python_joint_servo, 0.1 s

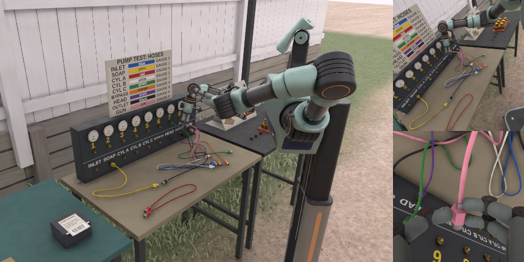R joints 15 54 91 56 -92 -91, 516 -508 201, 24 4 -97, -4 100 3, 11, tips 0 -15 128, 12 12 131, -12 14 131. L joints 2 137 135 36 49 133, 353 99 553, 4 -94 -34, -91 11 -40, 126, tips 0 102 126, 12 -103 129, -12 -103 129. Torso joints 828. Base. Camera 432 1275 981, 0 -91 -42, -100 -2 3
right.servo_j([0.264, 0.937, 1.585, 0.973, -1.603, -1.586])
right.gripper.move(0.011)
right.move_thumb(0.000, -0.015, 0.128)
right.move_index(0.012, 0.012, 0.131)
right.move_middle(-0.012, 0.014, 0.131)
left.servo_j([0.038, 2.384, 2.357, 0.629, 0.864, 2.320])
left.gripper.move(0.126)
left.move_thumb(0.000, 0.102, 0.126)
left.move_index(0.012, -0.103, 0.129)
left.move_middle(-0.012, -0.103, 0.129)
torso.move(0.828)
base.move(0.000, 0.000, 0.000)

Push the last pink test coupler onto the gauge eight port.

right.servo_j([0.255, 0.954, 1.582, 0.986, -1.592, -1.576])
right.gripper.move(0.000)
right.move_thumb(0.000, -0.001, 0.120)
right.move_index(0.012, 0.000, 0.124)
right.move_middle(-0.012, 0.000, 0.124)
left.servo_j([0.040, 2.382, 2.359, 0.628, 0.862, 2.322])
left.move_thumb(0.000, 0.102, 0.125)
left.move_index(0.012, -0.103, 0.128)
left.move_middle(-0.012, -0.103, 0.128)
